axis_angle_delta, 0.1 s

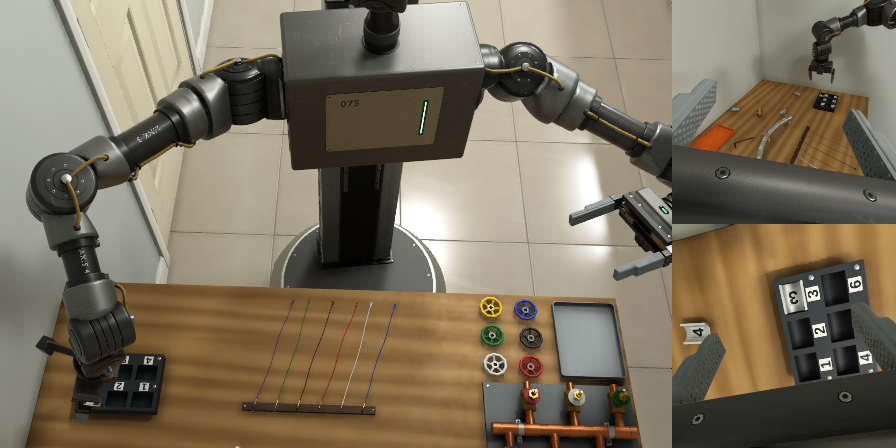R 508 -587 139, -5 -34 -94, -99 13 1, 110. L 494 276 505, 26 -96 -7, -94 -23 -24, 110. Base. Camera 999 -179 1470, -51 6 -86, 10 100 1

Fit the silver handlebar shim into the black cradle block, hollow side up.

done
